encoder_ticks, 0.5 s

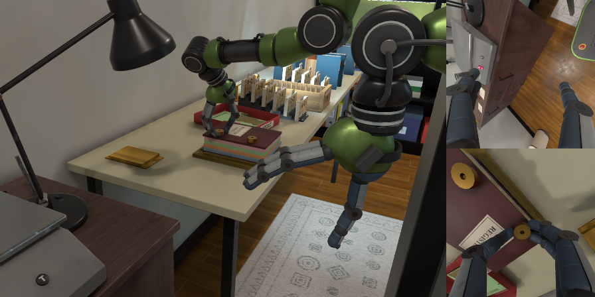R joints 25 5 75 -32 -104 -57, 387 -408 889, 0 0 -100, 86 51 0, 24, tips 0 -20 145, 12 20 146, -12 22 146. L joints -14 -49 136 1 -91 14, 234 219 1014, 59 -1 -81, -81 0 -59, 126, tips 0 75 145, 12 -74 147, -12 -74 147. Torso joints 826. Base. Camera 306 674 1286, 6 -92 -39, -100 -8 3
2329,2108,2904,1680,866,1400,24,0,-20,145,12,20,146,-12,22,146,1887,1488,3595,2054,1018,2206,126,0,75,145,12,-74,147,-12,-74,147,826,0,0,2048

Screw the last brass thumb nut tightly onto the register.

2330,1972,3056,1642,1337,758,22,0,-20,146,12,18,147,-12,19,146,1885,1488,3595,2054,1017,2208,126,0,75,145,12,-74,147,-12,-74,147,826,0,0,2048
